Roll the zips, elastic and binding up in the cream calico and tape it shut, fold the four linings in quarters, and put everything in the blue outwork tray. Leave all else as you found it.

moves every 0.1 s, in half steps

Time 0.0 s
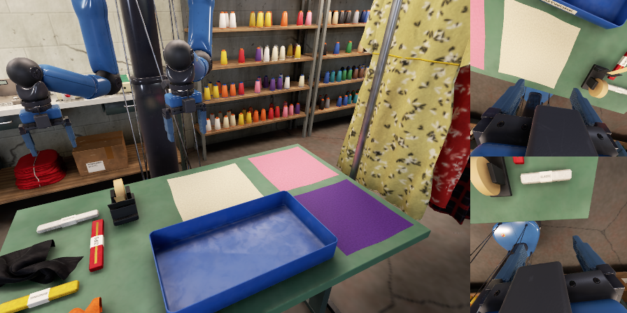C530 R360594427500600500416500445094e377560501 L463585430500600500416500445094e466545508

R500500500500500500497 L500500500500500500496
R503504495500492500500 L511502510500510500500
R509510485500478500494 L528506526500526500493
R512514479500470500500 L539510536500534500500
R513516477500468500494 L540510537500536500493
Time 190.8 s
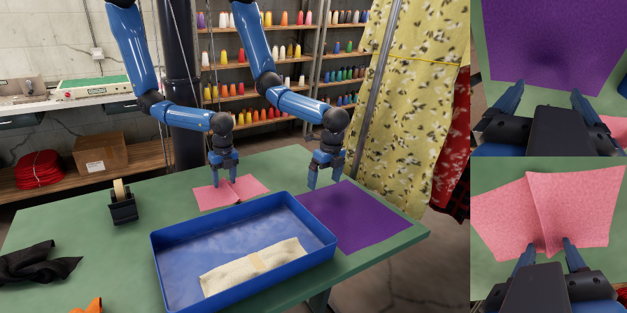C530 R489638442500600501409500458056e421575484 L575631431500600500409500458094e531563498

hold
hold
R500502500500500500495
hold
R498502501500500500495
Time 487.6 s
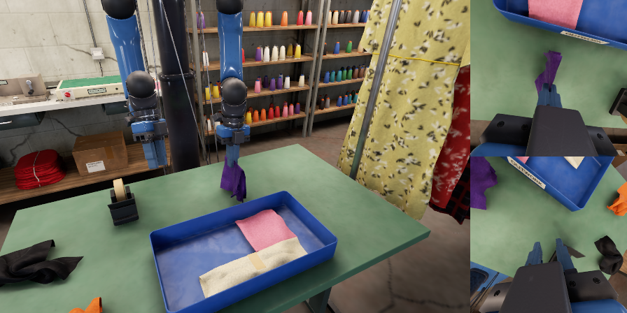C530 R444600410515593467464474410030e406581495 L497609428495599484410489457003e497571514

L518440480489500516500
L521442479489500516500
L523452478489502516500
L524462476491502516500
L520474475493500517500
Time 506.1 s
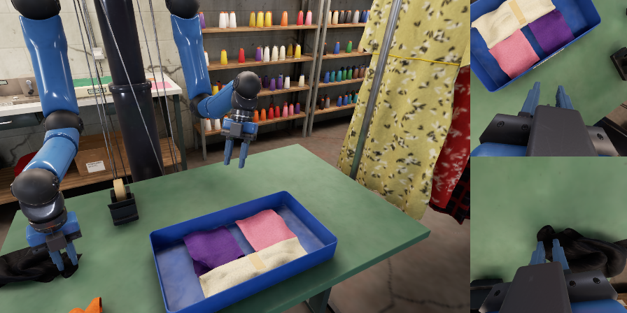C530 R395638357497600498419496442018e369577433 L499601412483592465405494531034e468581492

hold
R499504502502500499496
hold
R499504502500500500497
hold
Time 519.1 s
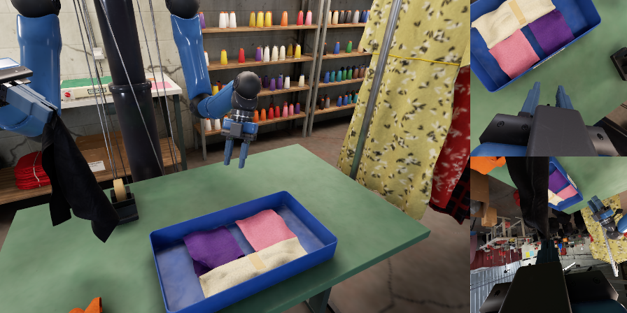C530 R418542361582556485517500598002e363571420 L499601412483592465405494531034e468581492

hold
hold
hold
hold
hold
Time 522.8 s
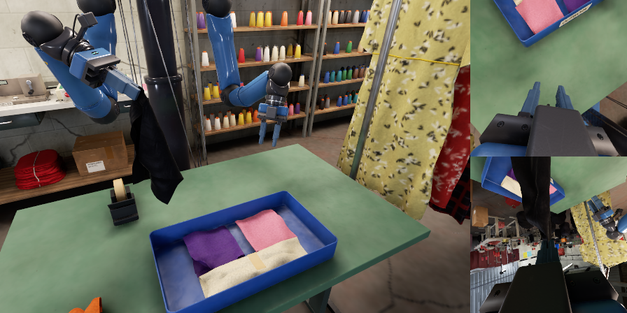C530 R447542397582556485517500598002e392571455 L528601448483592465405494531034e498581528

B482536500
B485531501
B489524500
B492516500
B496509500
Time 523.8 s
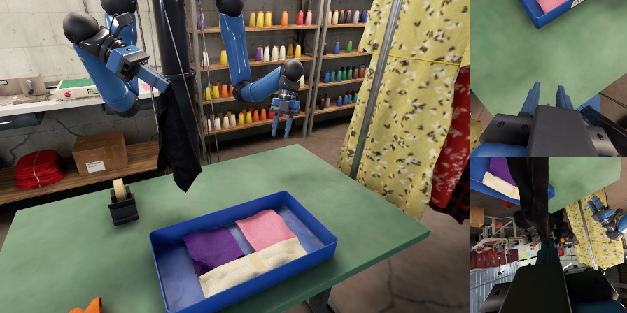C530 R458542410582556486517500599002e404571469 L539601462483592465405494531034e509581542

hold
hold
hold
hold
hold
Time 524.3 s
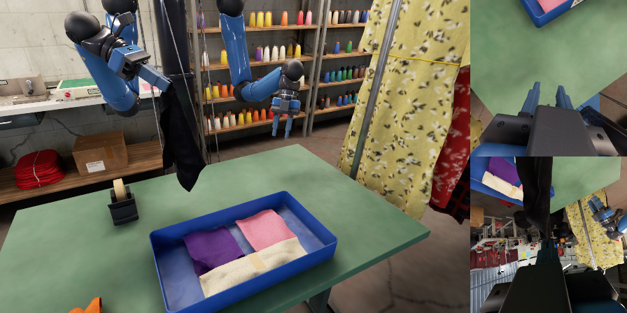C530 R459542410582556486517500599002e404571469 L540601462483592465405494531034e509581542

hold
hold
hold
hold
R502504499500498500500 L482496484490508505500
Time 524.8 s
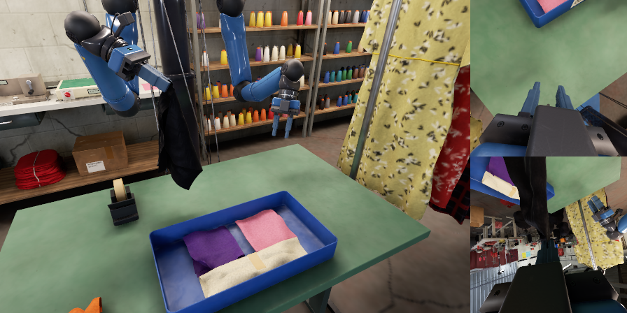C530 R459542410582556486517500599002e404571469 L540601462483592465405494531034e509581542

R505508497 L466492469479516513500
R507510496500496500500 L460492465474518515500
R509510497500496500500 L460492465474518515500
R509508498500496500500 L460490465474520515500
R507508498500496500500 L460490467475520513500
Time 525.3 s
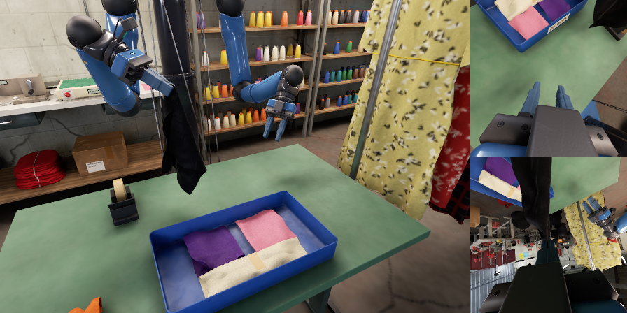C530 R461545410582556488514500599002e405571470 L529599453465579451413491548034e508582543

R507510496500496500500 L460490467475518513500
R507510496500496500500 L460490467474518515500
R507510498 L460490467474518515500
R507508498500496500500 L460488467474518515500
R507510496 L461488469474520515500
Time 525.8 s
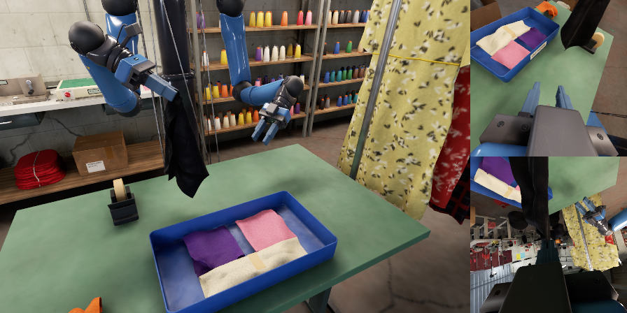C530 R463548409582556491510500599002e405571470 L518596443445560442424494565034e508581542

R507510496500496500500 L461488469475520513500
R507510498 L462488468475518513500
R507508498500496500500 L465490471477516514500
R507508496500496500500 L477494485487510509500
R507508496500496500500
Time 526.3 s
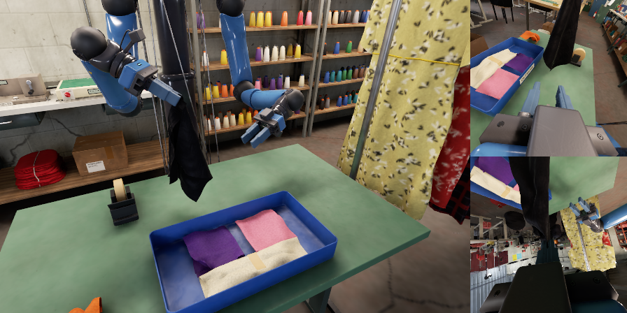C530 R465550407583556494507500600002e406571469 L509594436430541441435500576034e509580539

hold
R501500502
hold
hold
hold
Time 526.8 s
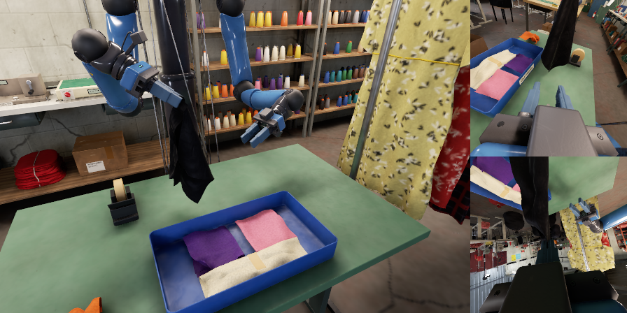C530 R466551407583556495506500600002e406571470 L509594436430541441435500576034e509580539

hold
hold
hold
hold
hold
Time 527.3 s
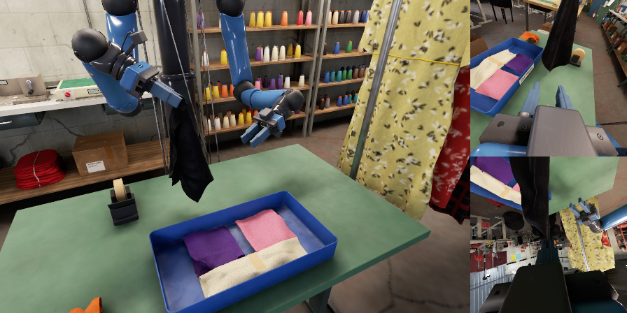C530 R466551407583556495506500600002e406571470 L509594436430541441435500576034e509580539

hold
R502500501
hold
hold
hold
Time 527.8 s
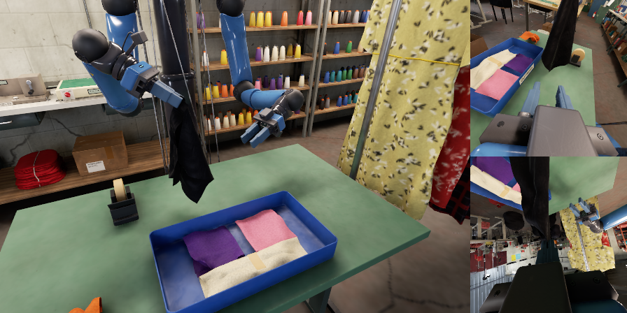C530 R466551407583556495506500600002e406571470 L509594436430541441435500576034e509580539

hold
hold
hold
R500500500489492501500
R501500498478484504500
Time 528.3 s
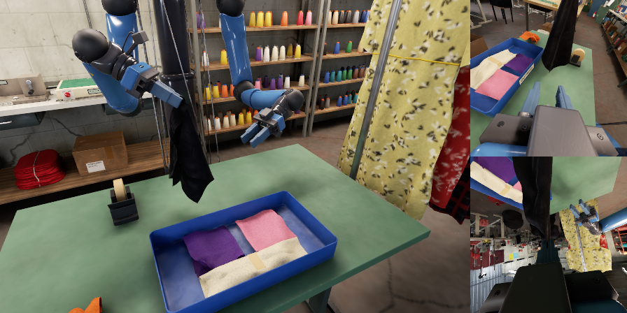C530 R466551407583556495501506600002e406571470 L509594436430541441435500576034e509580539

R501500498475482507500
R501500498475482507500
R501502498473482506500
R501502498473482506500
R501500498473482506500
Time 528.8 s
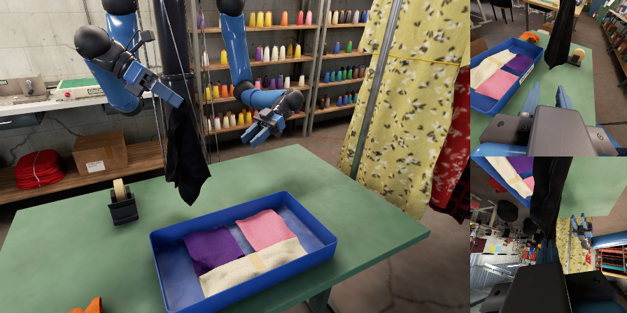C530 R466552407580560495483530594002e407570468 L509594436430541441435500576034e509580539

R501500496474482505500
R501500496475484505500
R501502498475484507500
R502502499473482506500
R502500499473482506500
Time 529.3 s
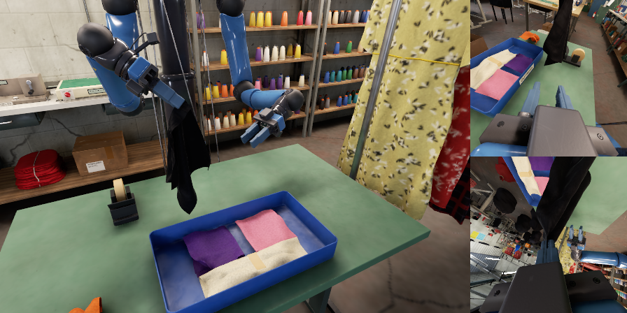C530 R467552406577563492466551579002e408569468 L509594436430541441435500576034e509580539

R501500496473482506500
R501500496473482506500
R501500498475482507500
R501500498474482509500
R503502497472480510500
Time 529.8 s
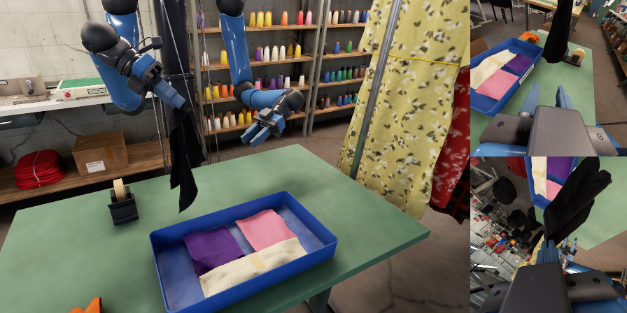C530 R467553405574566489450565557002e410569467 L509594436430541441435500576034e509580539

R503502497472480510500
R502502499474482511500
R502502499474482511500
R503500497474482511500
R503500497472482510500
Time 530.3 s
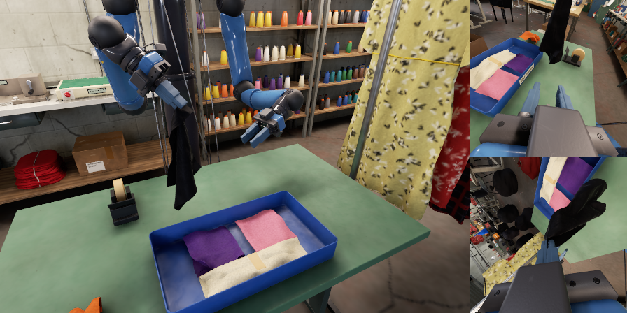C530 R468553404569570484435571528002e411569467 L509594436430541441435500576034e509580539

R503502497472480510500
R503502497474480509500
R503500497474482509500
R502500499472482510500
R502500499472482510500
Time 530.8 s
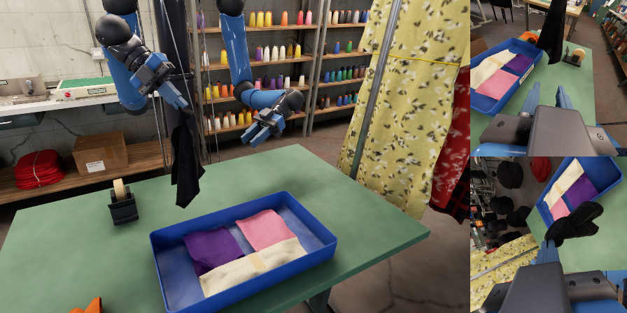C530 R469554403566572478426567497002e413569468 L509594436430541441435500576034e509580539

R503500497474482511500
R503500497474480511500
R503498497474480511500
R502498499473480513500
R502500499474480515500
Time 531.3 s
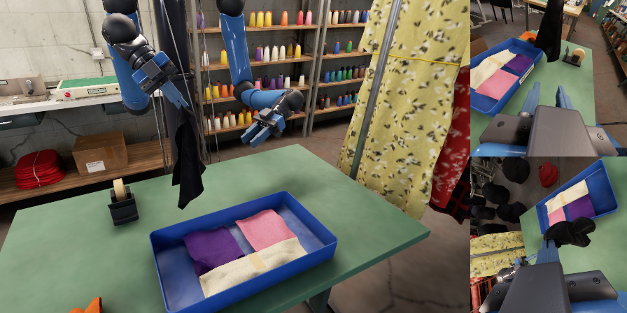C530 R470554402563573472423554466002e414570470 L509594436430541441435500576034e509580539

R502502499474480517500
R502500499474480517500
R502500499476480518500
R503500497476480518500
R503498497474480517500
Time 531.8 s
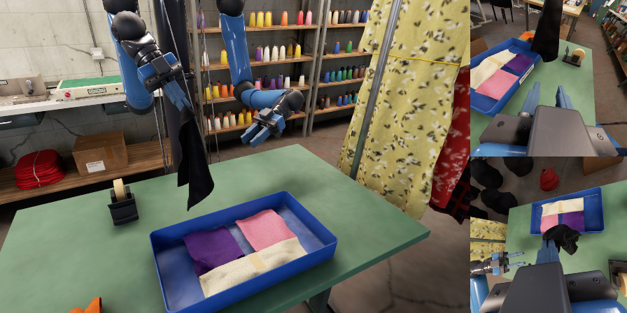C530 R470554401556575465425530441002e417570471 L509594436430541441435500576034e509580539

R502498499474480517500
R502500499474480517500
R502500499476480518500
R502498499476480518500
R502498499474478517500
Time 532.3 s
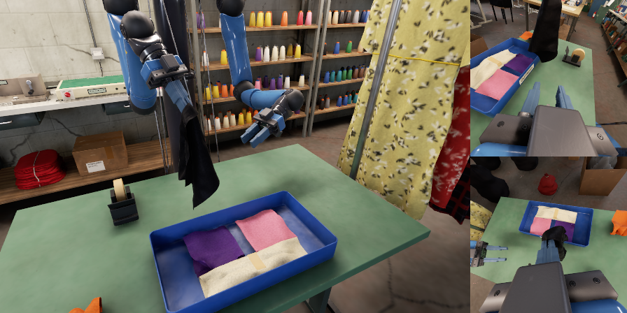C530 R471554401551575458436501423002e418570473 L509594436430541441435500576034e509580539

R502500499474478515500
R502498499476480516500
R502498499478482518500
R502498499480482519500
R502500501482484519500
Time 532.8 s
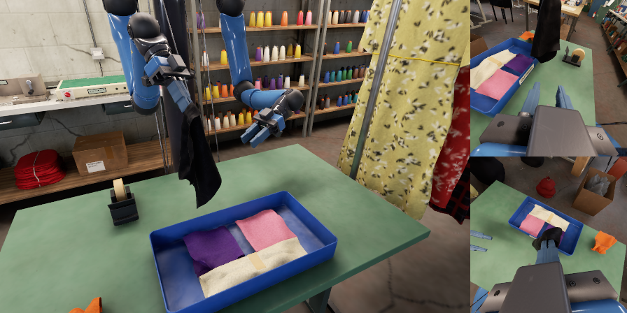C530 R472553400547573451453474416002e420571475 L509594436430541441435500576034e509580539

R502498501483484520500
R502498501483482520500
R502498499482482519500
R502498499482484519500
R502498501482484519500
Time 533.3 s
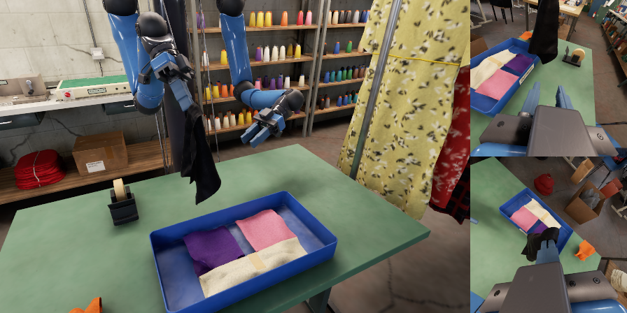C530 R473553400542573446474453416002e422571476 L509594436430541441435500576034e509580539

R502498501482484519500
R502498501482484519500
R502496501481482521500
R502496499481482521500
R502498499483484520500
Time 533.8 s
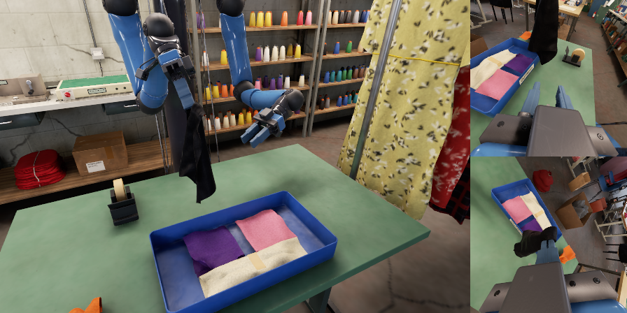C530 R473553400537571440499435424002e423572478 L509594436430541441435500576034e509580539

R502498501484484518500
R502496501488490511500
hold
hold
hold
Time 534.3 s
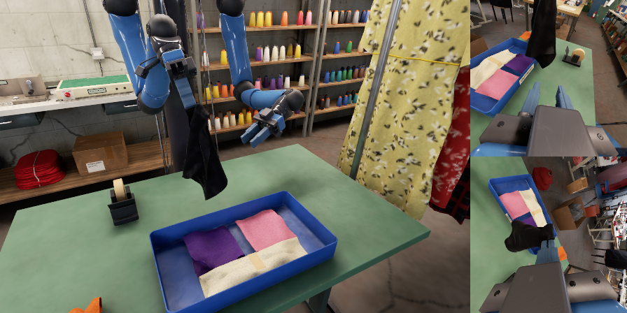C530 R474552400536569437508431428002e423573480 L509594436430541441435500576034e509580539

hold
hold
hold
hold
hold
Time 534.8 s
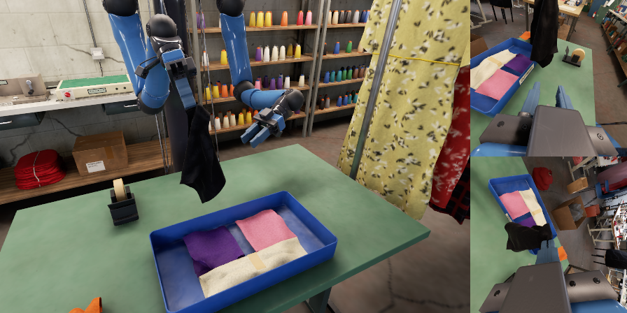C530 R474552400536569437507431428002e423573480 L509594436430541441435500576034e509580539

hold
hold
hold
hold
hold
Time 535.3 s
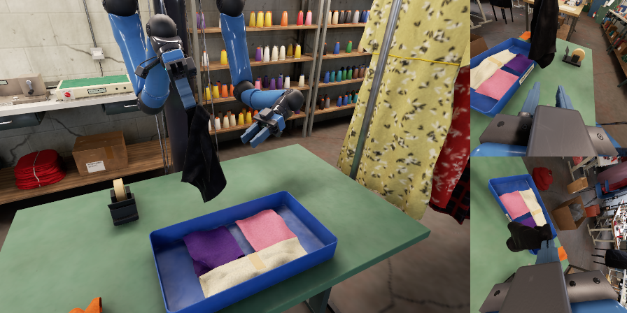C530 R474552400536569437507431428002e423573480 L509594436430541441435500576034e509580539

hold
hold
hold
hold
hold
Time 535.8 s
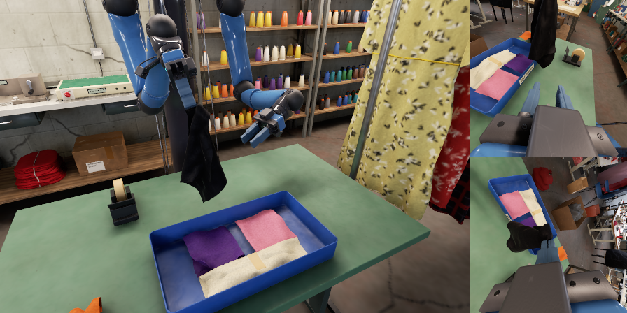C530 R474552400536569437507431428002e423573480 L509594436430541441435500576034e509580539

hold
hold
hold
hold
hold
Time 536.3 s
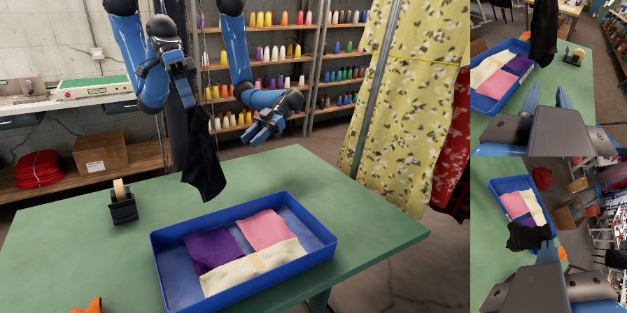C530 R474552400536569437507431428002e423573480 L509594436430541441435500576034e509580539

hold
hold
hold
hold
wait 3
R499500502500510500500 L487498494498492499503
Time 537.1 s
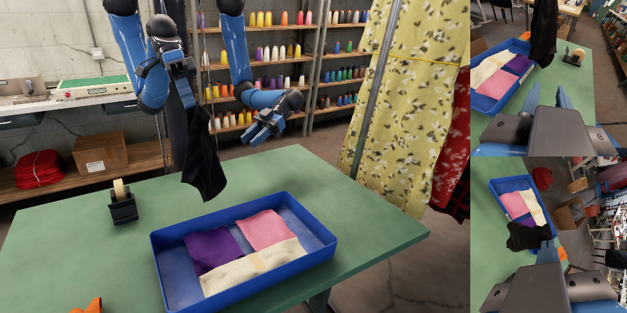C530 R474552400536569437507431428002e423573480 L509594436430541441435500576034e509580539

R499500502500520500500 L474498488498482499500
R501500502500524500500 L470500489499480502500
R501498502500526500500 L470500489499480502504
R501498502500526500500 L472500489500478500500
R501498502500526500500 L472498489498478499500
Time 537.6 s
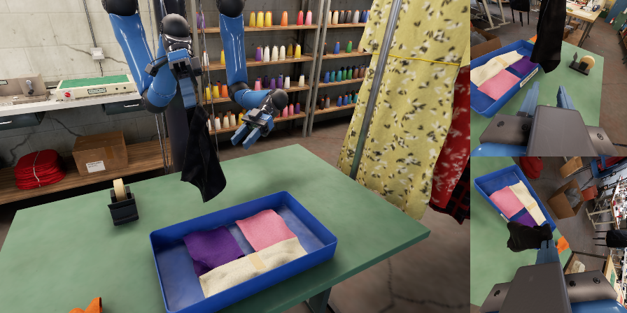C530 R474552400521569431491431428002e428572481 L501594433442541429423500563038e503583546

R501500502500526500500 L472498489498478501500
R501500504500524500500 L472498489498478501500
R501500504500524500500 L472498489500480500500
R501498504500526500500 L472500489500480500503
R501498504500526500500 L472500489498478501500
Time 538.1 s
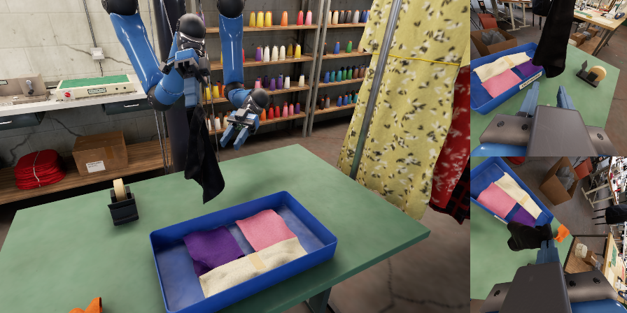C530 R474552401504569428474431432002e433570482 L494593429457540419411500546038e498584553

R501500504500526500500 L472500489498478501500
R501500502500524500500 L472498489500480500500
R501500504500524500500 L472498489500480500500
R501500504500526500500 L471498491498478499500
R503498505500526500500 L473498492498478501500
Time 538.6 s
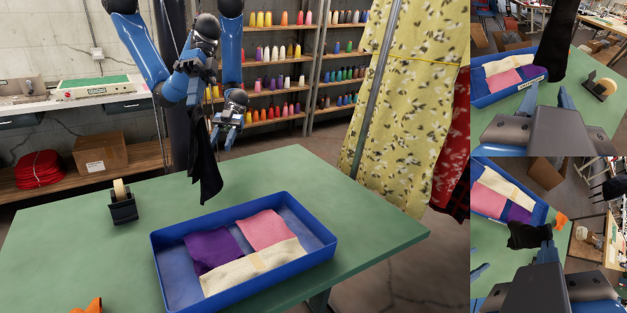C530 R474552402487569429458431440002e438567482 L486593426475538411404501527041e496585557

R502498507500524500500 L474500490499480502500
R502498507500522500500 L474500490500480500500
R499500502500514500500 L483498495
R498500499 L494498498500496500500
hold
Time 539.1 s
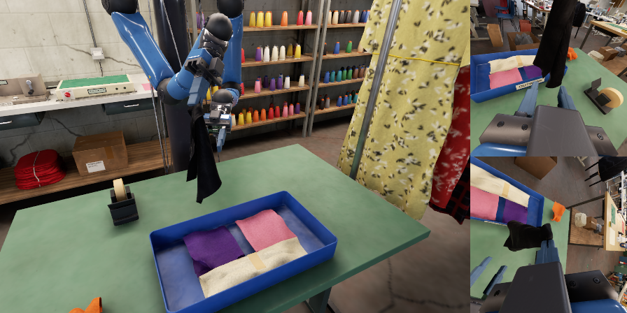C530 R475552403476569432450431448002e442564481 L481593425487538408401500514041e495584557

R499500502500500500500
hold
hold
hold
hold
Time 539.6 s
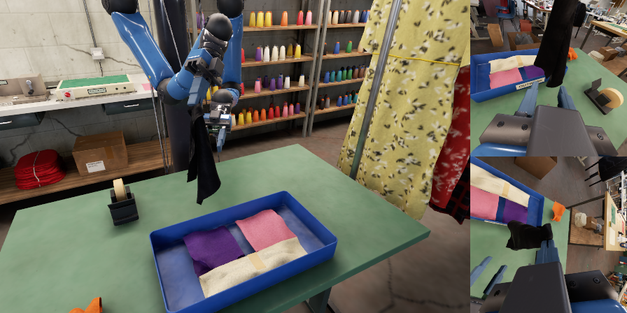C530 R475552403475569432450431448002e442564481 L481593425487538408401500514041e495584557

R500498500
hold
hold
hold
R500500500
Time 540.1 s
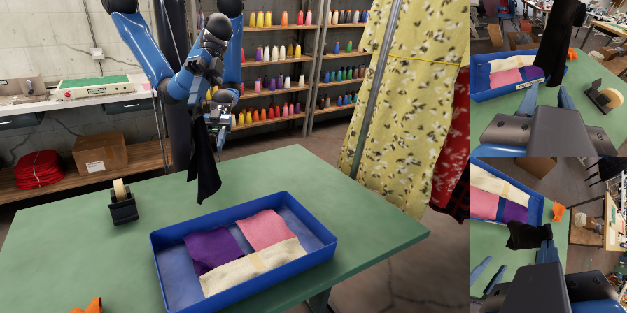C530 R475552403476569432450431448002e442564481 L481593425487538408401500514041e495584557

hold
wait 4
L501502490498494501500
L500504479496488501500
L499504475496486501500
L499504475496486501497
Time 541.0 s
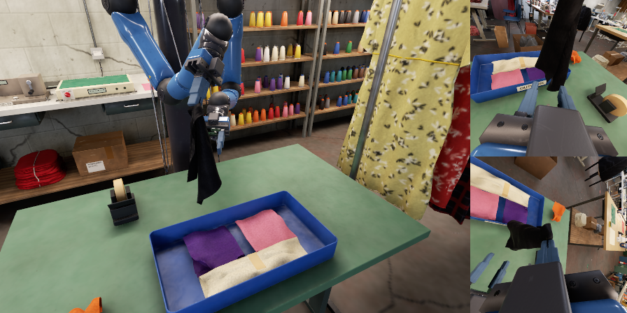C530 R475552403476569432450431448002e442564481 L481594421494536407400500507041e494584554

L499504477494486498500
L501504477496488499500
L500504479498494501500
L500506479
L500506479
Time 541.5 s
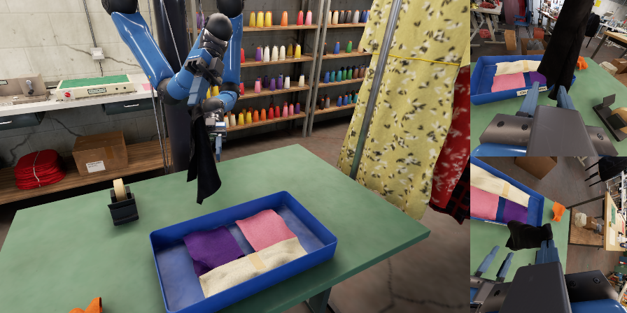C530 R475552403476569432450431448002e442564481 L481595414501533406400500499038e493584549

L500504479
L500508479
L500508479500500500497
L500506479
L501506484
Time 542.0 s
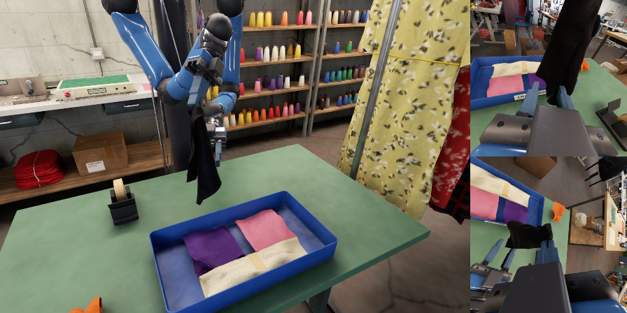C530 R475552403476569432450431448002e442564481 L481597408501533406400500499038e492582543

L501504490
hold
hold
hold
hold
